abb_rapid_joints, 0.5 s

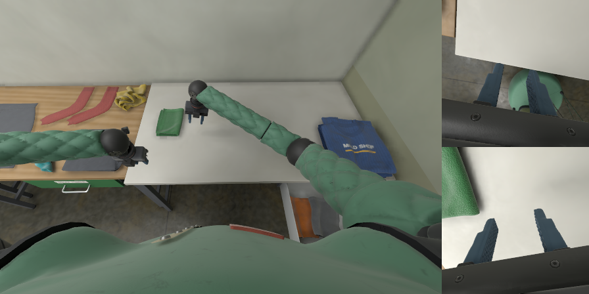R joints 43 10 -60 84 47 -90 58, 747 138 936, 0 17 -99, 0 -99 -17, 50. L joints 72 74 -111 135 46 -65 73, 476 345 991, 17 0 -99, 0 -100 0, 32. Torso joints 930. Base. Head 0 58. Camera 132 6 1674, 52 0 -85, 0 -100 0
T_ROB_R: MoveAbsJ [42.9,10.3,-60.2,84.5,46.6,-90.3,57.6], vmax, fine, tool0;
T_ROB_R: g_MoveTo 50.2;
T_ROB_L: MoveAbsJ [71.6,74.1,-111.1,135.3,46.3,-64.5,73.0], vmax, fine, tool0;
T_ROB_L: g_MoveTo 32.2;
Set_torso [929.7];
Set_base [0.0,0.0,0.0];
Set_head [0.0,58.0];

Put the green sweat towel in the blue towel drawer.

T_ROB_R: MoveAbsJ [46.8,-0.8,-60.7,65.8,45.6,-83.8,52.8], vmax, fine, tool0;
T_ROB_R: g_MoveTo 52.0;
T_ROB_L: MoveAbsJ [71.6,74.1,-111.1,135.3,46.2,-64.6,73.2], vmax, fine, tool0;
Set_head [0.1,58.0];
